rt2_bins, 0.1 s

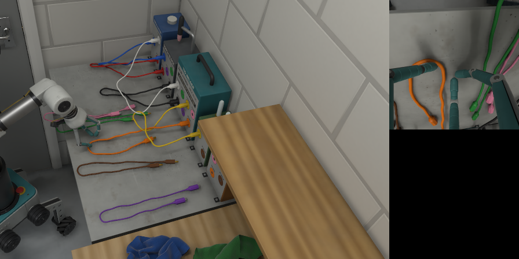R 315 -324 24, 39 -10 -91, 85 43 31, 26, tips 0 -41 199, 8 4 199, -7 4 199. Base. Camera -439 -1157 1372, 59 30 -75, 58 -81 13

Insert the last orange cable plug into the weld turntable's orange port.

0 129 128 140 128 128 128 213 128 131 129 128 128 128 128 128 128 128 128 128
